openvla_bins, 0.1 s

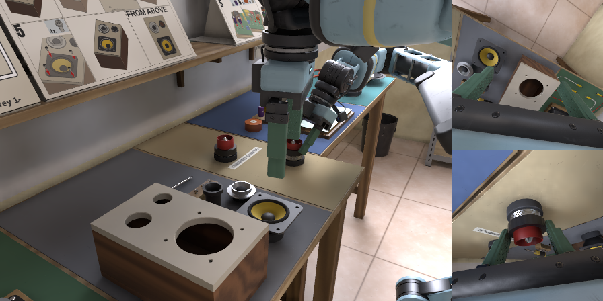R 182 -15 995, -50 86 7, 52 37 -77, 59. L 80 -4 504, 2 90 43, -32 42 -85, 110. Base. Camera 1250, -2 -90 -43

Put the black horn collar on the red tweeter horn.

128 129 129 128 128 128 115 128 128 128 128 128 128 255 128 128 128
